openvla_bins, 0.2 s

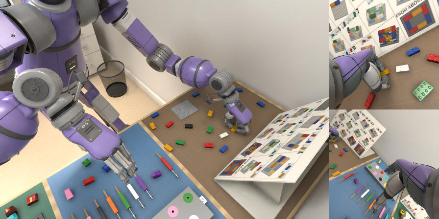R -124 116 479, 4 66 75, 85 37 -37, 96, tips 15 -12 123, 21 106 124, 4 106 125, -13 107 122. L 281 82 794, 4 67 74, -77 -46 45, 5, tips 17 -31 107, 18 -59 108, 6 -43 74, -10 -40 66. Base. Camera 655, -4 -66 -75

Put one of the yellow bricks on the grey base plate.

128 128 128 128 128 128 255 128 128 128 128 128 128 128 128 128 128 128 128 127 123 123 128 128 128 0 128 124 127 128 131 126 128 128 126 128 128 127 128 128 128
